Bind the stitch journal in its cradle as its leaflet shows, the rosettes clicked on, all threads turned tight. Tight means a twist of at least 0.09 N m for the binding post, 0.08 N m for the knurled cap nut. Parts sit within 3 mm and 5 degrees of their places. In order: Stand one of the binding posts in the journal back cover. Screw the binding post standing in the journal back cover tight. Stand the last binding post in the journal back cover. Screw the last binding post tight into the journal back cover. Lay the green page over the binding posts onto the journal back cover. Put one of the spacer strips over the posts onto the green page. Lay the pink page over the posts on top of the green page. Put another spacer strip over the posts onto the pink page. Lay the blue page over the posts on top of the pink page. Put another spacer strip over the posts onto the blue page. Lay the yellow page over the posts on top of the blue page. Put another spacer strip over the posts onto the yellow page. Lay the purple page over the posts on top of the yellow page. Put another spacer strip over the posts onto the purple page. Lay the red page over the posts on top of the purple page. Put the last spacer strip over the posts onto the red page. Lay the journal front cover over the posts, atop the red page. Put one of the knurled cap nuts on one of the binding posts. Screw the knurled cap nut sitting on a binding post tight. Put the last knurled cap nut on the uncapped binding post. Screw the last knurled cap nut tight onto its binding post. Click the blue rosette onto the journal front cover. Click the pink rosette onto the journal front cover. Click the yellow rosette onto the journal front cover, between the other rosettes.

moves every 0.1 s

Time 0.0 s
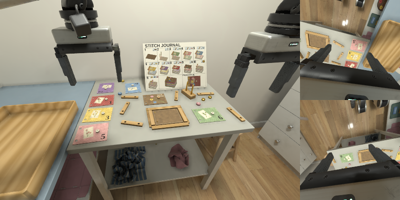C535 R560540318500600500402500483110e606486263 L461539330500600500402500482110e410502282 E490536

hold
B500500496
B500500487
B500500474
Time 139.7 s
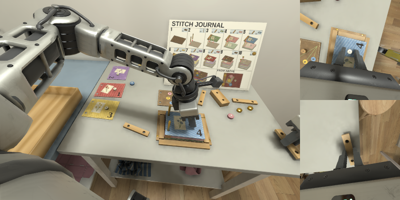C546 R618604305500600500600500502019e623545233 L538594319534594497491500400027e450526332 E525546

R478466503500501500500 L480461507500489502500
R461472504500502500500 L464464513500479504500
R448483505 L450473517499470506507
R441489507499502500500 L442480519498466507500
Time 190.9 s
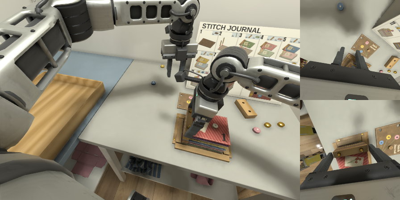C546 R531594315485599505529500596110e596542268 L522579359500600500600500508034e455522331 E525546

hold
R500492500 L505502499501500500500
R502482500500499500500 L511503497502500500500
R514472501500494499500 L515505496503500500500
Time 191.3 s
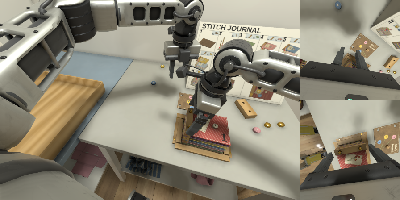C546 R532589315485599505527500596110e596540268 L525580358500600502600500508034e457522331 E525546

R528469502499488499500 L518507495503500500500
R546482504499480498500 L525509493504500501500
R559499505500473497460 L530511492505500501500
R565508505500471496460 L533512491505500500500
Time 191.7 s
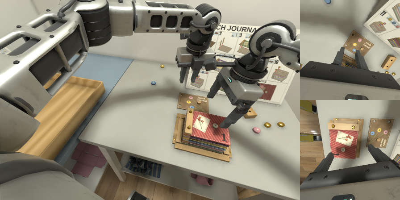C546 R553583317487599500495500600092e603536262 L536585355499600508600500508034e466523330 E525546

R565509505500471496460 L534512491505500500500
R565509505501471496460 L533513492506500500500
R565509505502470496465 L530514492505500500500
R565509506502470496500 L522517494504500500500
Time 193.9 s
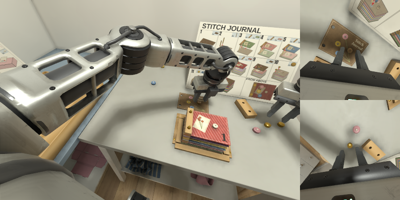C546 R612600322500600500417500556034e611541250 L553608352499598517600500508034e486537322 E525546

L500509501
L500506501
hold
hold
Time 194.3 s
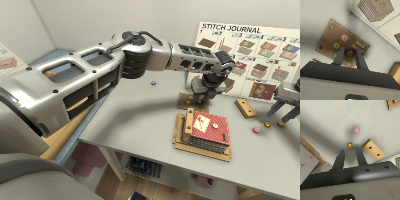C546 R612600322500600500417500556034e611541250 L553611353499598517600500508034e487539322 E525546

hold
L500500500500500500466
L500500500
hold
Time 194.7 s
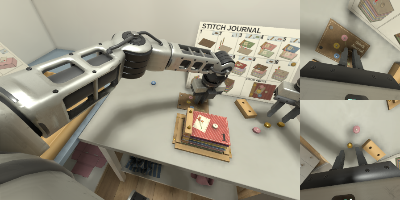C546 R612600322500600500417500556034e611541250 L553611353499598517600500508014e487539322 E525546

hold
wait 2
L500493500
L500484499
L501469495e496478503
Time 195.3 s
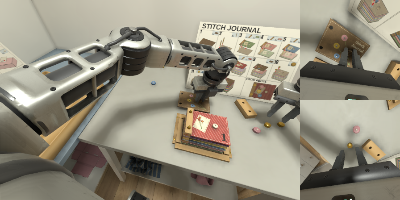C546 R612600322500600500417500556034e611541250 L553607352499598517600500508014e486537322 E525546

L502458488
L503452478
L504454467499501500500
L506459458
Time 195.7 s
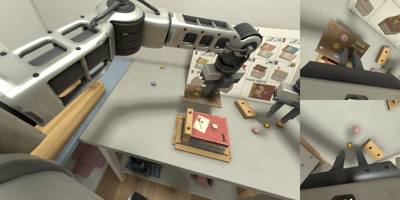C546 R612601322500600500417500556034e611541250 L554588341500598517600499507014e484525323 E525546

L507467453
L508485449500500501500
L508503449
L507510456
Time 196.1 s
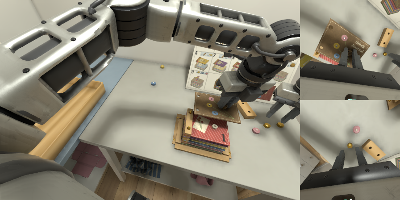C546 R612601322500600500417500556034e611541250 L557583320499598518600500507014e487519320 E525546

L506509465499501500500
L504507477
L502504486
L501502494
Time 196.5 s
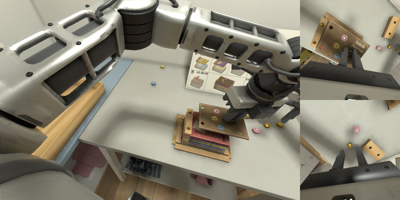C546 R612601322500600500417500556034e611541250 L559586311499599517600500506014e490520318 E525546

hold
L500500500
hold
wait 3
L490501501501500500500
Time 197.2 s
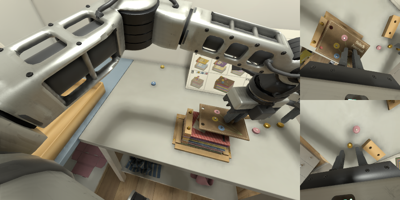C546 R612601322500600500417500556034e611541250 L558586310499599517600500506014e490520318 E525546

L481502501
L479502502500499500500
L482502502
L489505501
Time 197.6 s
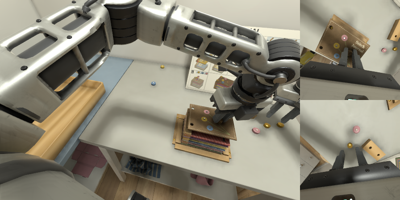C546 R612601322500600500417500556034e611541250 L550587311499598518600500507014e484519322 E525546

L496507500
L500508500
L501508500501500500500
L500508500
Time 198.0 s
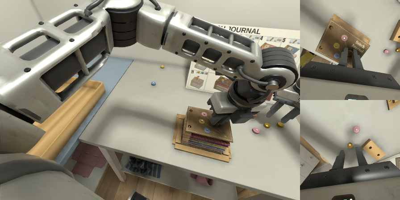C546 R612601322500600500417500556034e611541250 L550590311499598518600500507014e483520322 E525546

L500508500
hold
L500501500
hold
hold
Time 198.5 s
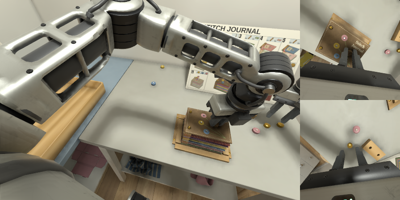C546 R612601322500600500417500556034e611541250 L550592311499598518600500507014e484521322 E525546

R500506500
R500512500
R500519500
R500523500
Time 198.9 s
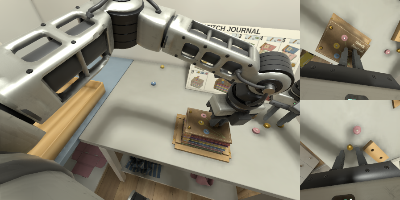C546 R612607322500600500417500556034e611544251 L550592311499598518600500507014e484521322 E525546

R500521500
R500514500
R500509500
R500506500
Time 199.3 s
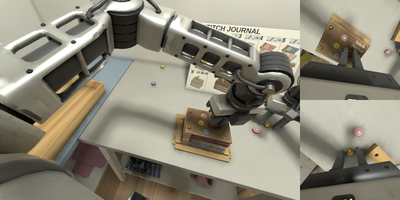C546 R612613322500600500417500556034e610547251 L550592311499598518600500507014e484521322 E525546

R500503500
hold
R500501500500500500479 L500501500500500500513
hold
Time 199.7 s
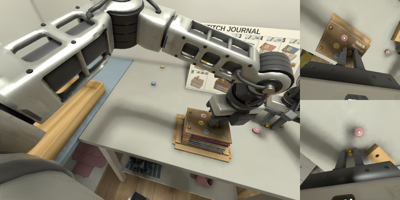C546 R612614322500600500417500556019e610547251 L550592311499598518600500507027e484521322 E525546

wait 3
R500500500500500500492
hold
hold
R500492500 L500493500
R498482501 L499484502
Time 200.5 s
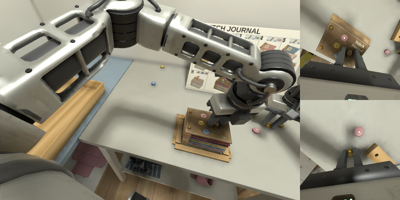C546 R612611322500600500417500556018e610547251 L550590311499598518600500507027e484521322 E525546

R490467501500496500500 L494473510500498500500
R479458501500492500500 L487469520499497500500e481482504
R464458502500486500500e500481505 L478481535500495500500
R451465503499481501500e495482510 L471498547500493500511
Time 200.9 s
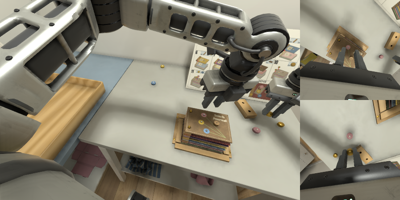C546 R600594323500600501409500542018e611539251 L543580323498598518599500513030e476514325 E525546

R443471504499478500500 L467507552500492500500
R441475504500477500500 L467509552500492500500
R439480503500476501500 L468509552500493500500
R438486503499476501500 L467510553500493500500
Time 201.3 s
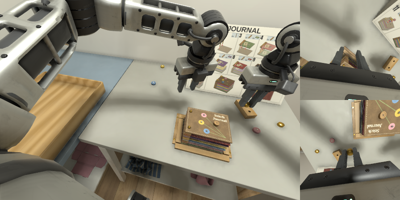C546 R574584325500600500400500508018e606534258 L529584346496598517597500524038e462518330 E525546

R437492504500475500500 L467510553500492500500
R436496504500475500500 L467509552500492500500
R437500504500476500500 L468509552500492500500
R441502504500477501500 L468509552500493500500
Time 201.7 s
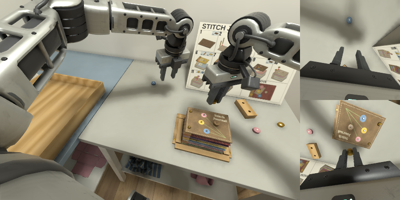C546 R547583326500600500404500472018e594533269 L515588368494599516594500535038e453522331 E525546

R450506503500480501500 L469510550501493500500
R461509502500485500500 L471511546501493500500
R476510501500491500500 L480517533501495500500
R489509501500496500500 L489523519501497500500
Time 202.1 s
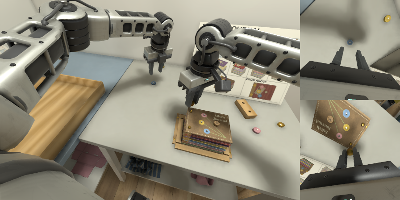C546 R533587327500600499412500453018e584534276 L504594385493599515590500543038e452528332 E525546

R497506500 L496521508
L499515503
R500500500 L501507500
hold
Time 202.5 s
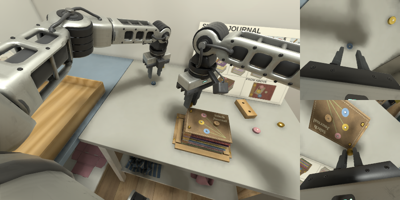C546 R532588327500600500412500453018e583535276 L503600387493598516590500544038e453532332 E525546

hold
R500500500500499500500
hold
hold
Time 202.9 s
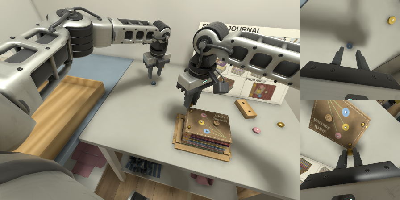C546 R532588327500600500412500452018e583535276 L503600387493598516590500544038e453531332 E525546

R501500495
R503500490
R503502490
R502505492500500501500
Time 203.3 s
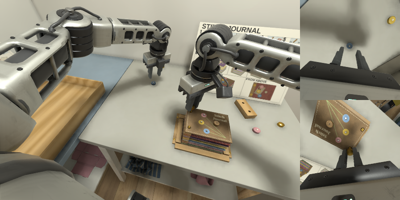C546 R533588324500600500412500452018e585535275 L503600387493598516590499544038e453531332 E525546

R501506496
R501505499
R500504500
R500503500
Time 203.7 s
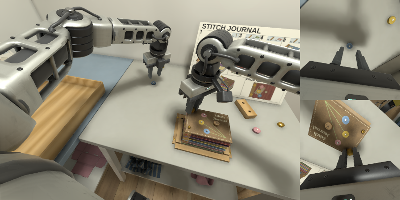C546 R533590323499600500412499452018e587537274 L503600387493598516590499544038e453531332 E525546

R500502500
hold
hold
R500501500500513500500
R500501500500527500500
